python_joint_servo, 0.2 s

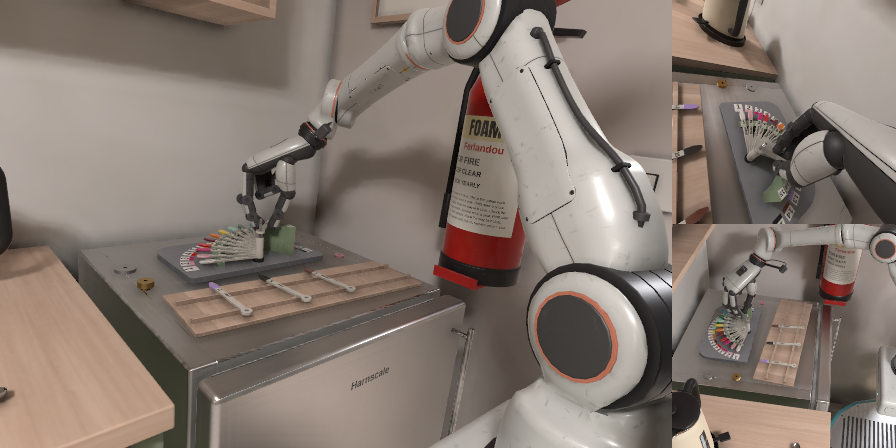R joints 14 32 78 21 65 -94, 743 -42 89, 0 0 -100, 72 70 0, 8, tips 21 51 177, 34 80 179, 9 81 178, -15 61 79, -31 60 72. Torso joints 432. Base. Camera -49 430 321, 74 -63 -24, -62 -78 11
arm.servo_j([0.246, 0.556, 1.357, 0.363, 1.138, -1.644])
arm.gripper.move(0.008)
arm.move_thumb(0.021, 0.051, 0.177)
arm.move_index(0.034, 0.080, 0.179)
arm.move_middle(0.009, 0.081, 0.178)
arm.move_ring(-0.015, 0.061, 0.079)
arm.move_little(-0.031, 0.060, 0.072)
torso.move(0.432)
base.move(0.000, 0.000, 0.000)

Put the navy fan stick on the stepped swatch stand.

arm.gripper.move(0.013)
arm.move_thumb(0.021, 0.049, 0.177)
arm.move_index(0.034, 0.082, 0.179)
arm.move_middle(0.009, 0.084, 0.178)
arm.move_ring(-0.015, 0.062, 0.079)
